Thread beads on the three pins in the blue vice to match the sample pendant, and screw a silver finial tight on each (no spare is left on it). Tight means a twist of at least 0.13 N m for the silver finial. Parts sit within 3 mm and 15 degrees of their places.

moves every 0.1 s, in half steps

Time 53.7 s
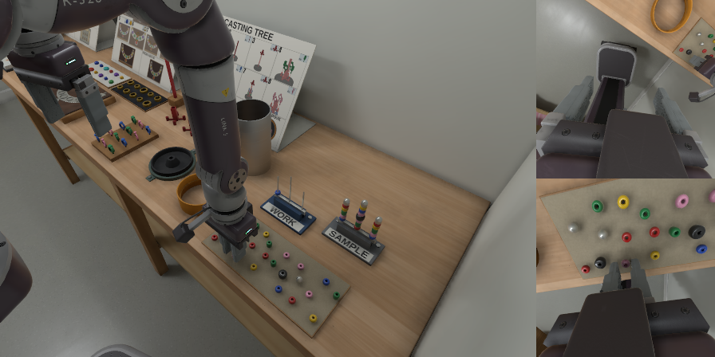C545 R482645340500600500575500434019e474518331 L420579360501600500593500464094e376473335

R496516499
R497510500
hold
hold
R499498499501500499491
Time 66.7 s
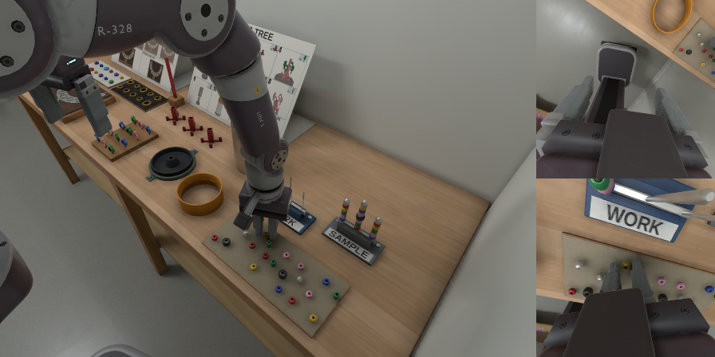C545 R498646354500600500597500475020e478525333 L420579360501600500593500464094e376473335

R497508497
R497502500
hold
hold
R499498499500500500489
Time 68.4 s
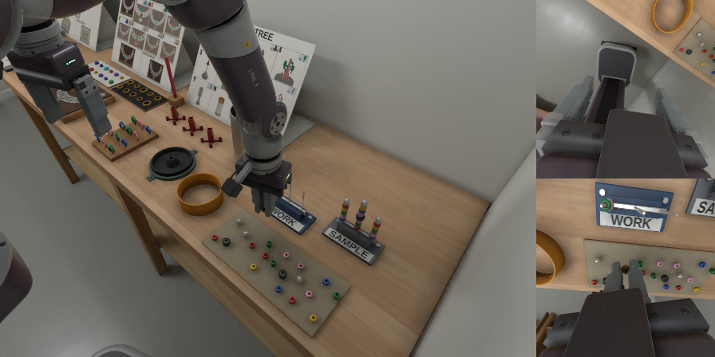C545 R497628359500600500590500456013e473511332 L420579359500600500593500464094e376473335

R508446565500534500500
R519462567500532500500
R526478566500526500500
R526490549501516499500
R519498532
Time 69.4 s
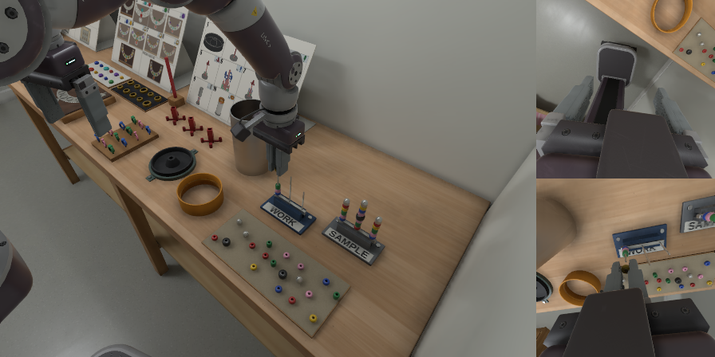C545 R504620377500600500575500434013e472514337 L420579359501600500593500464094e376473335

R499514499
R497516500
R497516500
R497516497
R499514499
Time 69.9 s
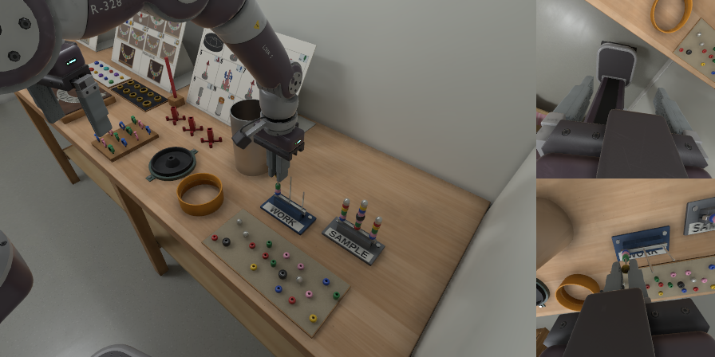C545 R504625377500600500575500434013e473518338 L420579360501600500593500464094e376473335

R497516500
R496520499
R497516497
R499512499500500500510
R499506499500500500506
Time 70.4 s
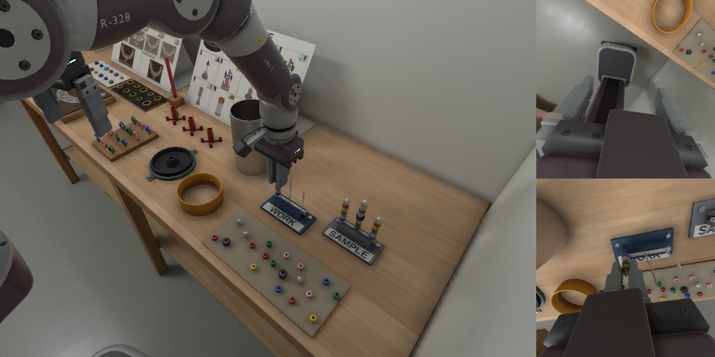C545 R504630377500600500575500434023e473522339 L420579360501600500593500464094e376473335

hold
hold
hold
hold
R488490489
R477484475
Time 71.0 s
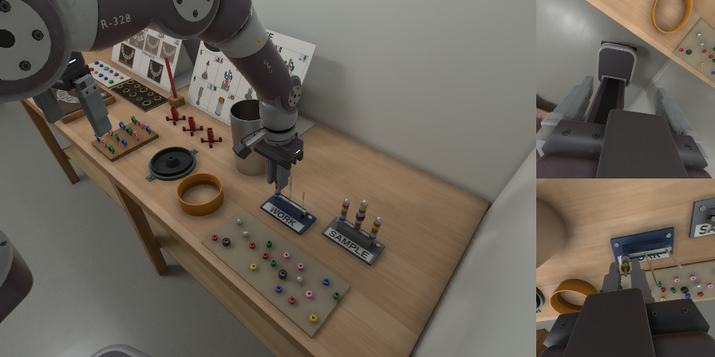C545 R503630377500600500575500434019e473521339 L421579360500600500593500464094e376473335

R463482452
R455486428
R459502415
R464522409
R472540413
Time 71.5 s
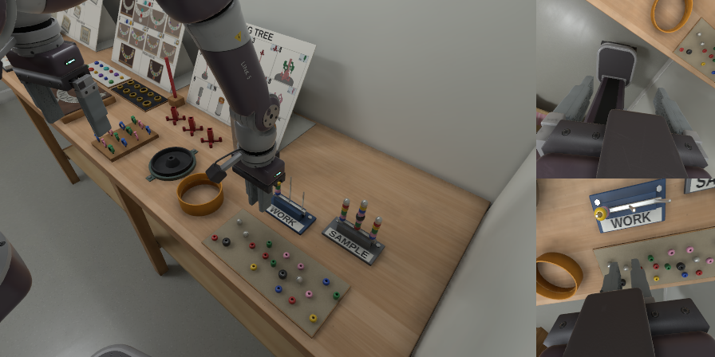C545 R494630358501600501575500434019e472511332 L420579359501600500593500464094e376473335

R476548426
R483542451
R488532475
R493516490
R497502497
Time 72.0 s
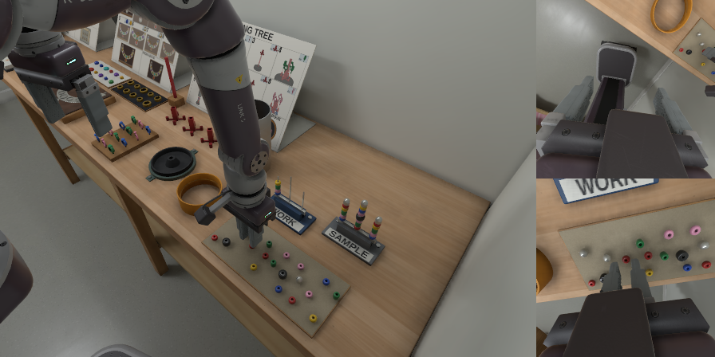C545 R490640346500600500575500434019e475517330 L420579360500600500593500464094e376473336

hold
hold
R499510499
R500522500
R499524499
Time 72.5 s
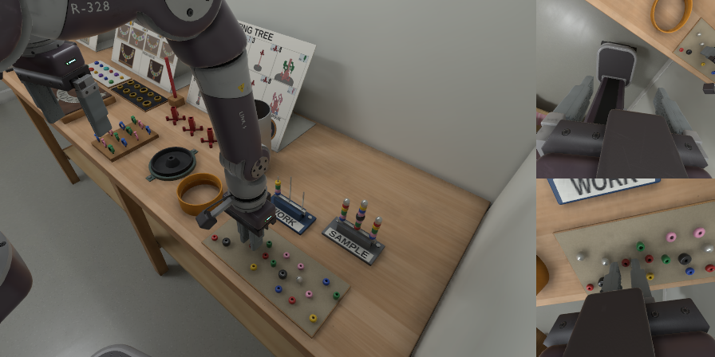C545 R491644346500600500575500434019e476519331 L420579360501600500593500464094e376473335

R499522499
R499516499
R499508499
R497502500
hold
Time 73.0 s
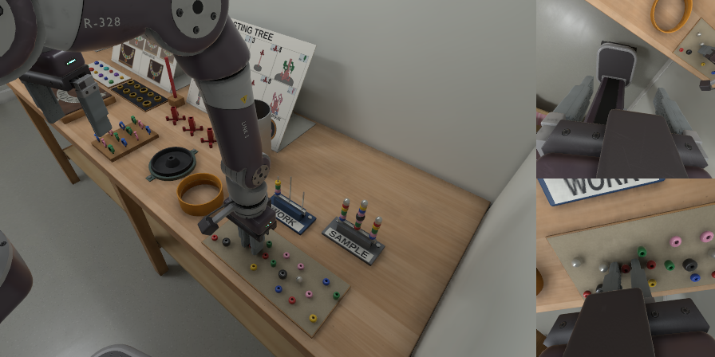C545 R491647346500600500575500434019e476523331 L420579360501600500593500464094e376473335

hold
R499498499500500500491
hold
hold
hold
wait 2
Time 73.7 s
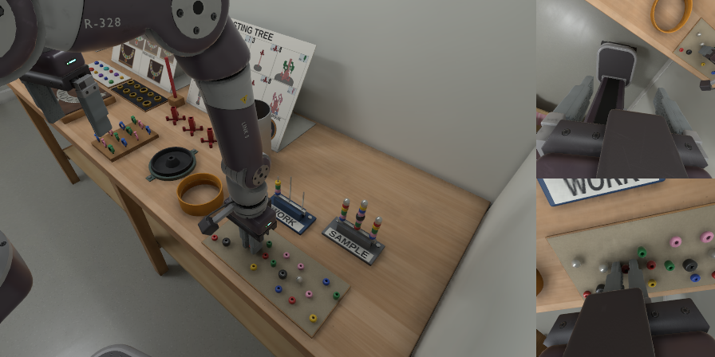C545 R491647346500600500575500434013e476523331 L420579360500600500593500464094e376473335

R496482499
R497464500
R502442510
R504424523
R508418544
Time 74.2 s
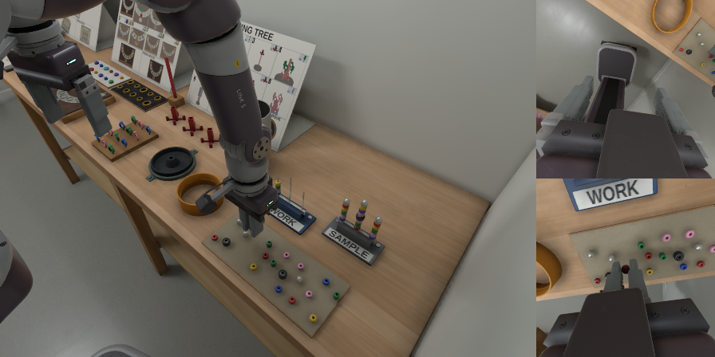C545 R491633350501600500575500434013e474513330 L420579359500600500593500464094e376473335

R515426560
R524440574
R531452581
R537468581
R539482575
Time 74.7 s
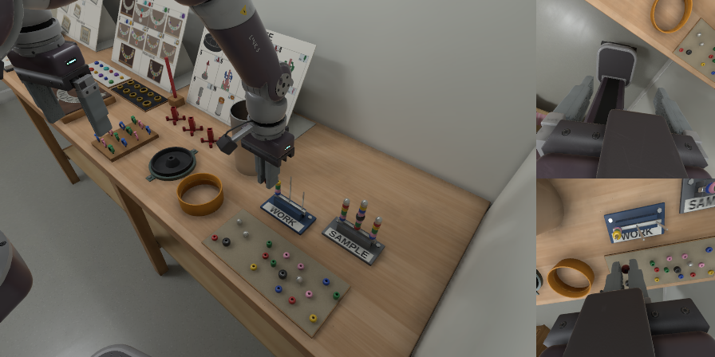C545 R499620371500600499575500434013e471509335 L420579360501600500593500464094e376473335

R533492556
R522496535
R509498514
R500498503
hold
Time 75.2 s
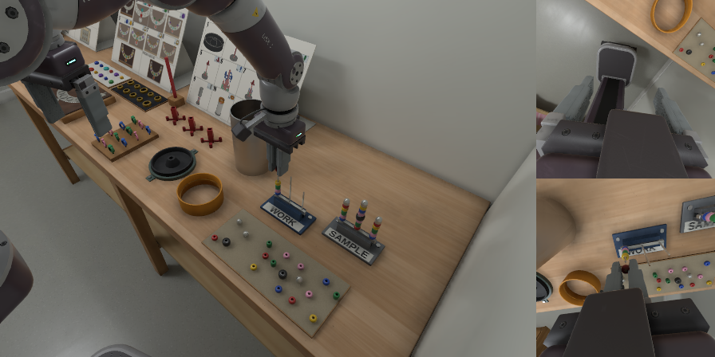C545 R504620377500600500575500434013e472515337 L420579360501600500593500464094e376473335

hold
R497508500
R497516500
R497516500
R497514497
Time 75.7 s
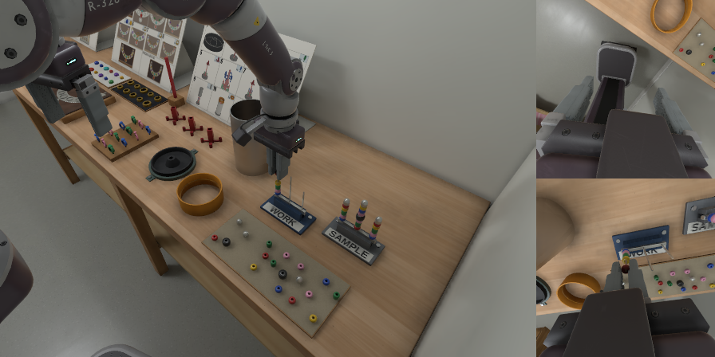C545 R504624378500600500575500434013e472517338 L420579360500600500593500464094e376473335

R497514497
R499514499
R497514500
R497514500501500499510
R499506499501500499506
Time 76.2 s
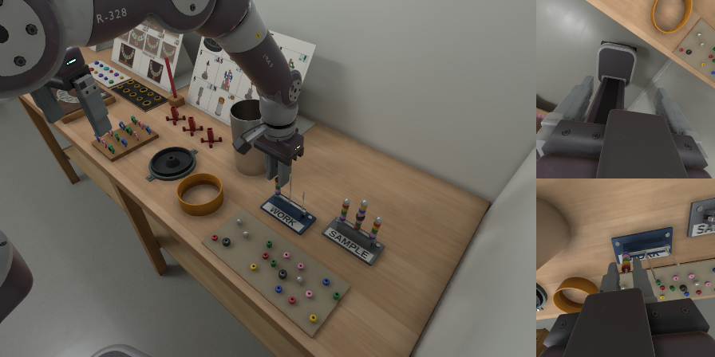C545 R504628378500600500575500434023e473521339 L420579360500600500593500464094e376473335

R499500499500500500500
hold
hold
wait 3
R487490488
R478484471
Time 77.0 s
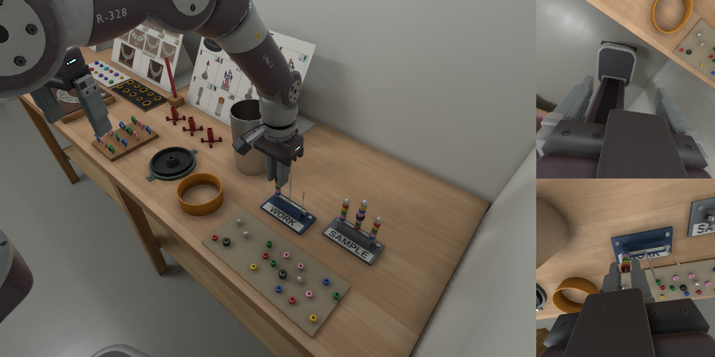C545 R503628377500600500575500434019e473520338 L421579360500600500593500464094e376473335

R484480447
R496484422
R521496410
R542508408
R554516411
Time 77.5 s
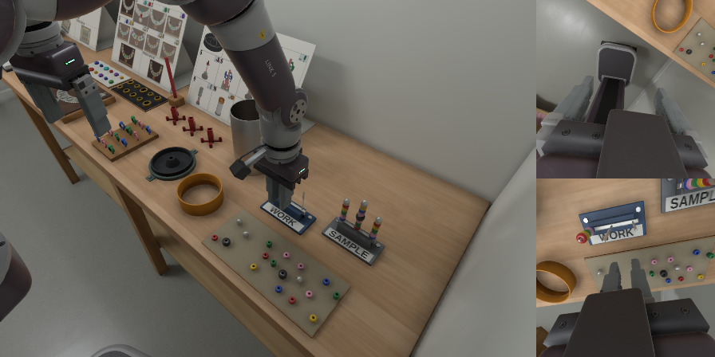C545 R506626357500600501575500434019e477511328 L420579359501600500593500464094e376473335

R558520412
R557524413
R555526415
R555534418
R550538426
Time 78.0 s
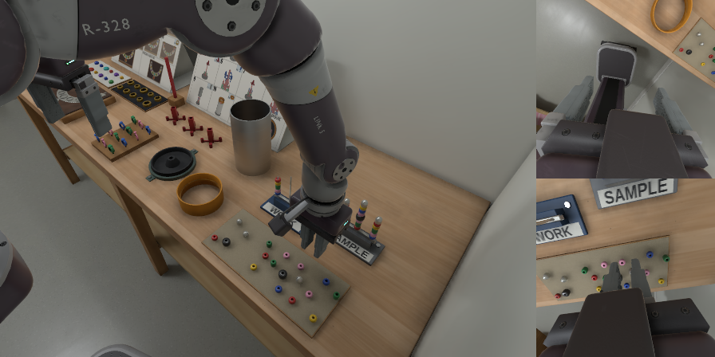C545 R523634334500600501575501434019e490518315 L420579360501600500593500464094e376473336

R532536448
R516530471
R505516489
hold
hold
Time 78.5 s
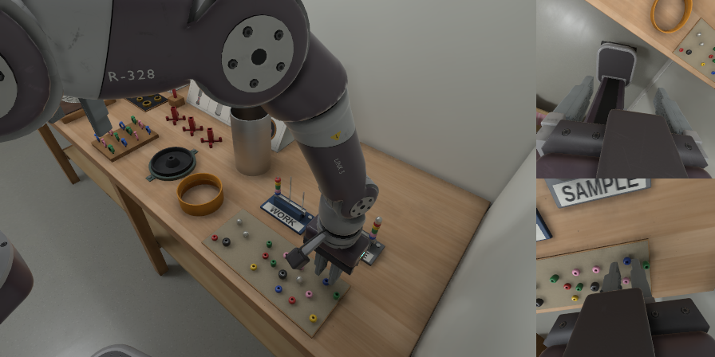C545 R528640326500600500575500434019e494524310 L420579360501600500593500464094e376473336

R497498497
hold
R500510497
R500522494
R498524496
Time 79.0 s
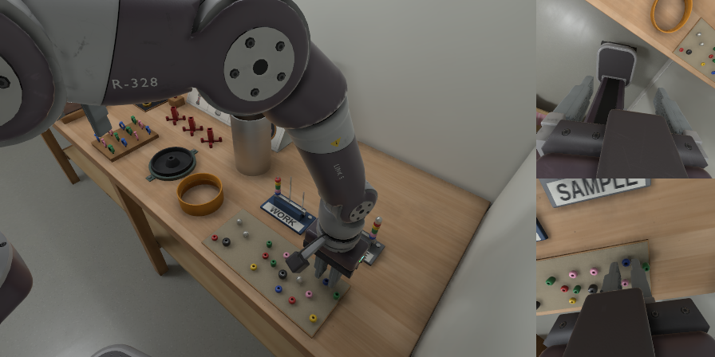C545 R528643326500600500575500434019e494526310 L420579360501600500593500464094e376473336

R499520499
R497516500
R499510499
hold
hold
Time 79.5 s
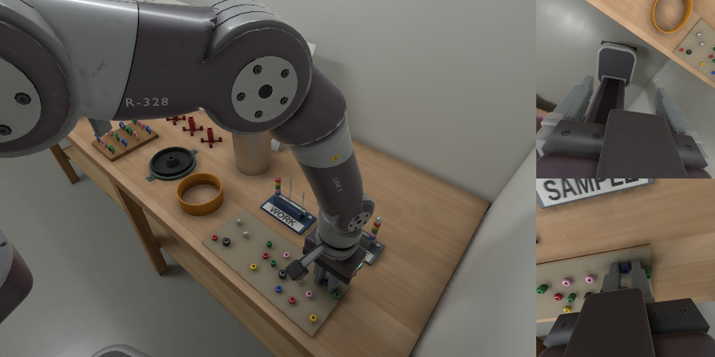C545 R528648325500600500575500434019e495530310 L420579360501600500593500464094e376473336

R497496500500500500491
hold
R499498499
hold
hold
hold
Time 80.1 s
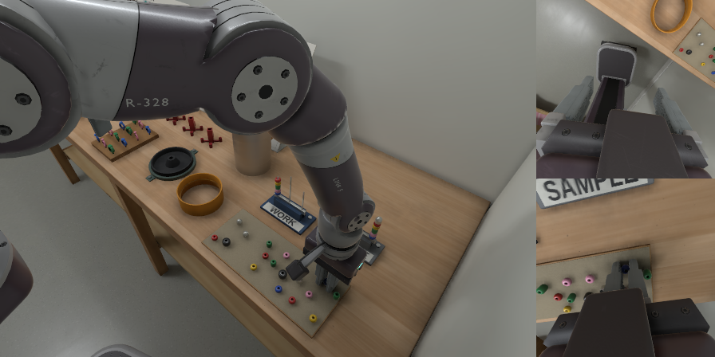C545 R528648325500600500575500434013e495530310 L420579360500600500593500464094e376473336

R497484500
R496468502
R489446509
R482430522
R473430540
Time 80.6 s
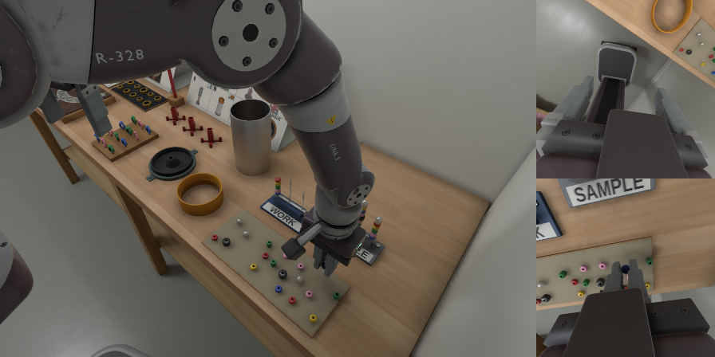C545 R526635329501600500575500434013e492520311 L420579360500600500593500464094e376473336

R464436556
R461446568
R463454575
R467462579
R473468584
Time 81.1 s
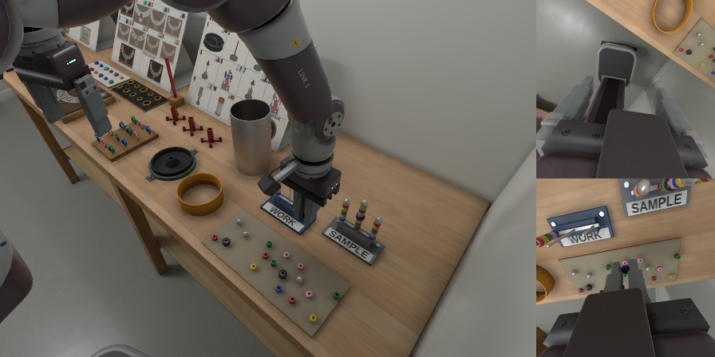C545 R517622350500600500575499434013e483510322 L420579360500600500593500464094e376473336

R486478583
R498486578
R508492559
R511498535
R508500515
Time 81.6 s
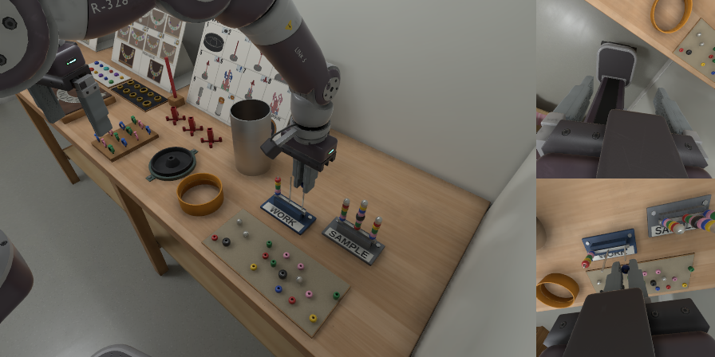C545 R517620365500600499575500434013e480515330 L420579360500600500593500464094e376473335

hold
hold
hold
R496506499
R496516499
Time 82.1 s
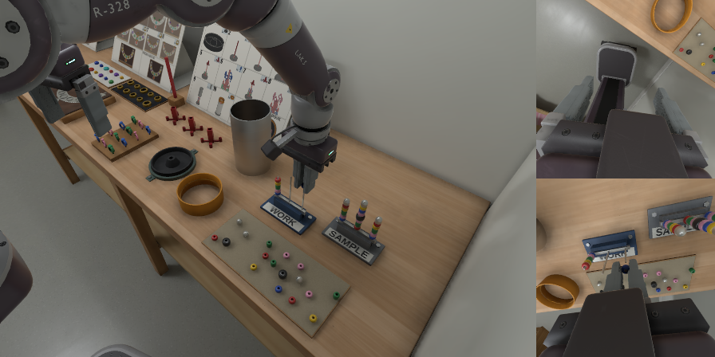C545 R517622365500600500575500434013e480516330 L420579360501600500593500464094e376473335

R499518499
R499516499
R497514497
R496514499
R497522500
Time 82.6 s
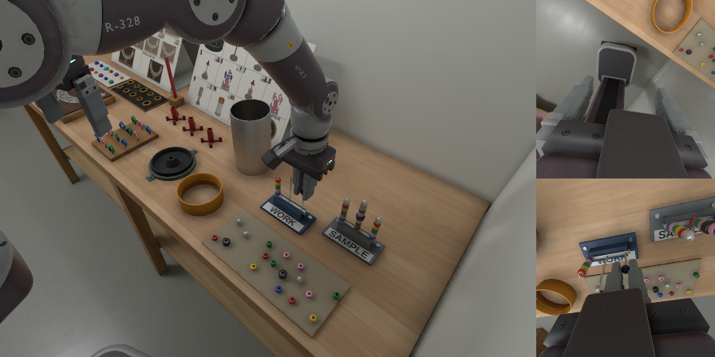C545 R517627366500600500575500434013e481520331 L420579360501600500593500464094e376473335

R499530499
R499540499
R499548499
R497538500
R496522499501500499506
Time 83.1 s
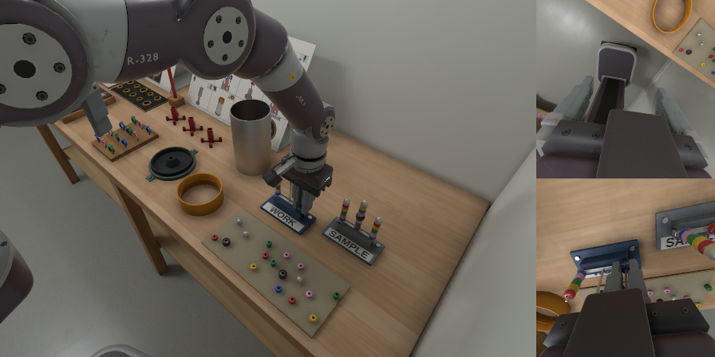C545 R517638366499600500575500434017e482530332 L421579360501600500593500464094e376473335

R497508497
hold
hold
hold
R488490489
R479484475
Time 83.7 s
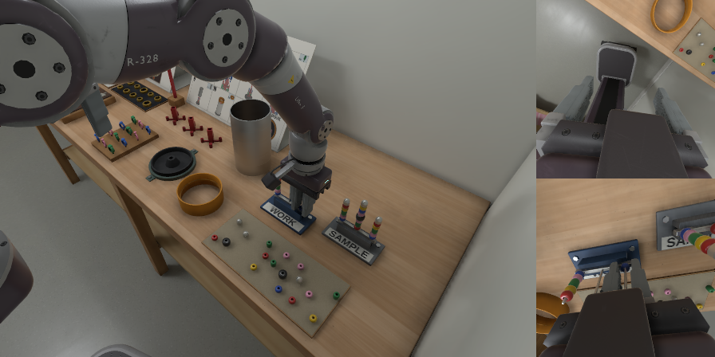C545 R517638365500600500575500434019e482529332 L421579360500600500593500464094e376473335

R474480451
R474478429
R487484411
R502494401
R514504398
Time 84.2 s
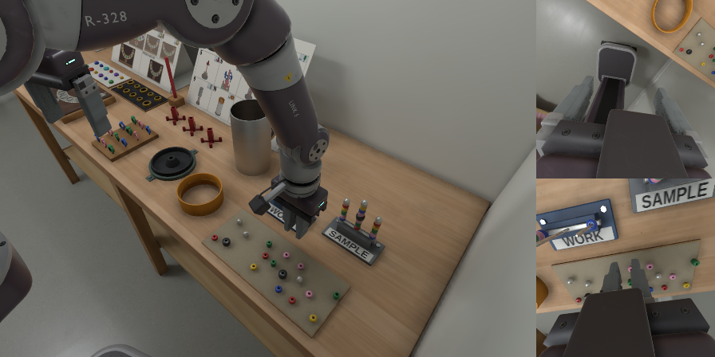C545 R513635345500600501575500434019e484517322 L420579359501600500593500464094e376473335

R518508399
R518512405
R516516413
R511518436
R503518462
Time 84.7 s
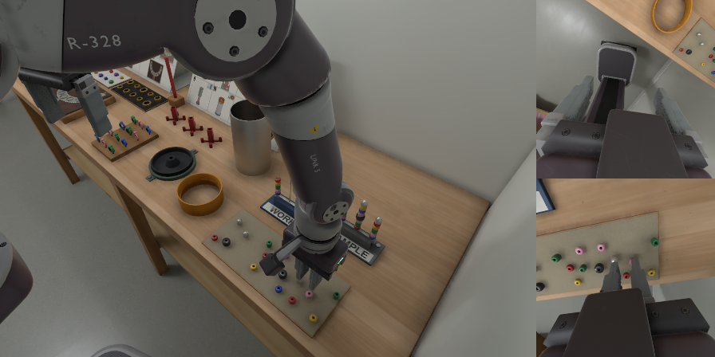C545 R519639321500600501575501434019e491518308 L420579359501600500593500464094e376473336

R499510483
R500502494
hold
hold
R499510499
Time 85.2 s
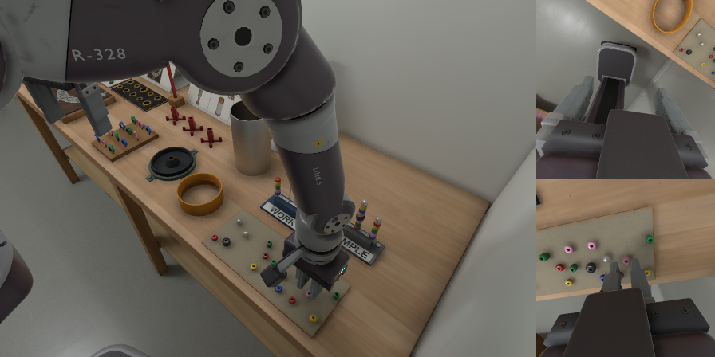C545 R519641319500600500575500434019e492519307 L420579360501600500593500464094e376473336

R500522497
R500524497
R499520499
R497516500
R497508500
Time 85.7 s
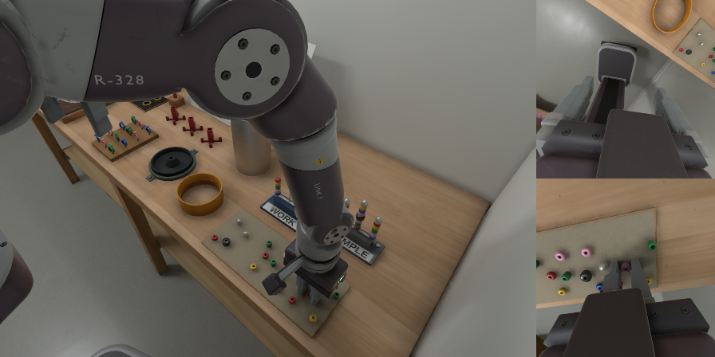C545 R519646319500600500575500434019e493525308 L421579360500600500593500464094e376473336

hold
R499498499
R499498499500500500491
hold
hold
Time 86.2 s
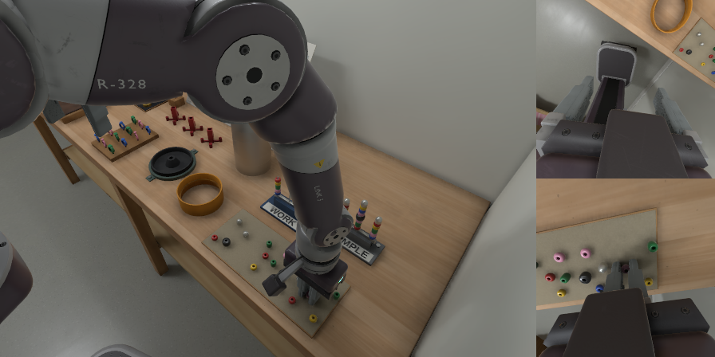C545 R519647319500600500575500434013e493526308 L420579360500600500593500464094e376473336

hold
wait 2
R496484499
R496466502
R492444514
R488428533
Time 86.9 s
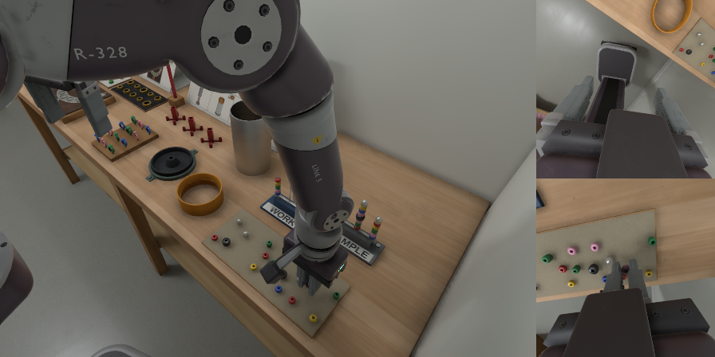C545 R518638321500600500575500434013e491519308 L421579359500600500593500464094e376473336

R483428553
R480436571
R480448583
R484458587
R490464592
